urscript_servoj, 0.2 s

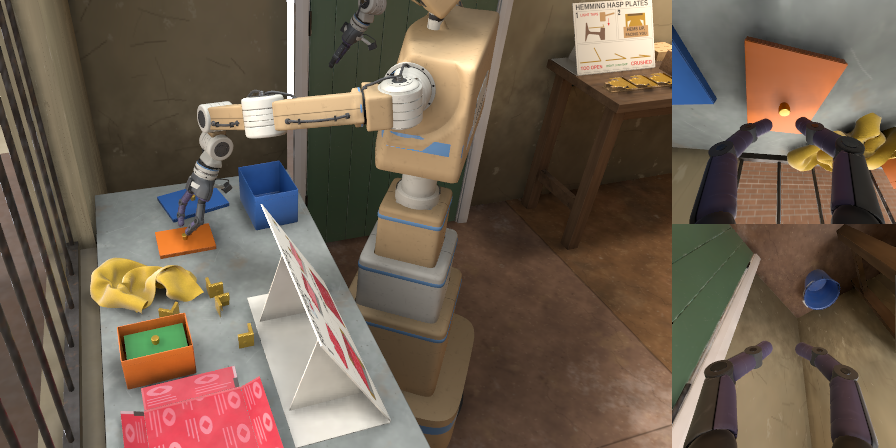R joints 119 73 -107 131 -76 -12 58, 396 -396 240, 48 0 -88, 4 100 2, 26, tips 0 -22 146, 0 21 147. L joints 83 22 -110 58 -68 -21 92, 533 370 52, 26 35 -90, -81 59 0, 26, tips 0 22 146, 0 -21 146. Torso joints 523. Base. Camera -209 1472 1018, 23 -77 -59, -95 -32 5
servoj([2.0829, 1.2818, -1.8751, 2.2783, -1.3335, -0.2012, 1.0182]) # right
rq_move(201) # right
set_thumb([0.000, -0.022, 0.146]) # right
set_index([0.000, 0.021, 0.147]) # right
servoj([1.4547, 0.3925, -1.9128, 1.0183, -1.1827, -0.3596, 1.6063]) # left
rq_move(201) # left
set_thumb([0.000, 0.022, 0.146]) # left
set_index([0.000, -0.021, 0.146]) # left
set_torso([0.523])
set_base([0.000, 0.000, 0.0000])

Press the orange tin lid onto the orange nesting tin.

rq_move(202) # right
servoj([1.4544, 0.3948, -1.9135, 1.0180, -1.1799, -0.3595, 1.6035]) # left
rq_move(202) # left
set_thumb([0.000, 0.021, 0.146]) # left
set_base([0.000, 0.000, 0.0002])
